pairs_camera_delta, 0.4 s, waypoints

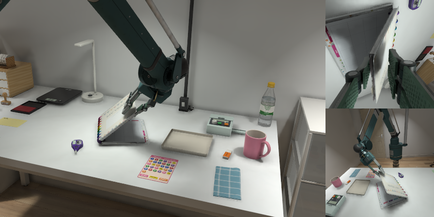R -126 2 1314, -57 48 66, -80 -49 -34, 35. Camera 653, 4 -92 -38

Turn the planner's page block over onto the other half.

position x=+20 y=+34 z=+17 rotation rx=-1.1 ry=-1.6 rz=+4.0 grip=+7
